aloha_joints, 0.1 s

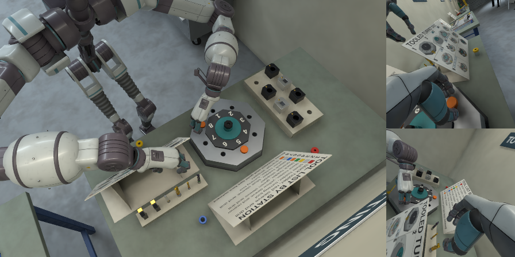R joints 135 55 -108 109 98 -47 3, 716 -157 291, 1 0 -100, 64 77 1, 46, tips 21 25 153, 34 91 155, 9 91 155. L joints 65 50 -47 118 77 -68 -23, 590 117 86, 0 -1 -100, -26 96 -1, 40, tips 21 -28 153, 34 -88 154, 9 -88 155. Torso joints 454. Base. Camera 1031 -276 1164, -37 28 -89, 71 70 -7
[1.139, 0.879, -0.823, 2.068, 1.348, -1.195, -0.396, 0.33, 0.021, -0.028, 0.153, 0.034, -0.088, 0.154, 0.009, -0.088, 0.155, 2.363, 0.961, -1.885, 1.905, 1.712, -0.828, 0.045, 0.39, 0.021, 0.025, 0.153, 0.034, 0.091, 0.155, 0.009, 0.091, 0.155, 0.454, 0.000, 0.000, 0.000]

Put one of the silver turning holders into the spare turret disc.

[1.148, 0.882, -0.817, 2.074, 1.357, -1.205, -0.389, 0.34, 0.021, -0.027, 0.153, 0.034, -0.088, 0.154, 0.009, -0.089, 0.155, 2.363, 0.961, -1.885, 1.905, 1.712, -0.828, 0.045, 0.39, 0.021, 0.024, 0.153, 0.034, 0.092, 0.155, 0.009, 0.091, 0.155, 0.454, 0.000, 0.000, 0.000]
